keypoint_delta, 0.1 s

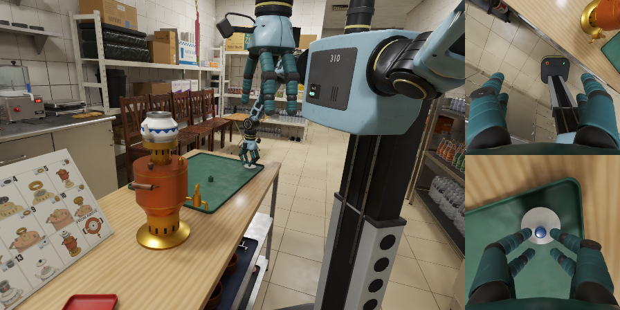R 112 471 1332, 0 100 0, 74 0 -67, 26, tips 19 -23 131, 19 19 129, -19 21 130, -19 -20 130. L 61 47 461, 0 100 0, -24 0 97, 112, tips 19 66 131, 19 -66 131, -19 -66 131, -19 66 131. Base. Camera 510, 1 31 95, 100 -5 0

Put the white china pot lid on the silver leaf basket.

R500502502489500509510500489t500497501i500510502m500505501r500495501 L500499503500500499500500499 B500500500
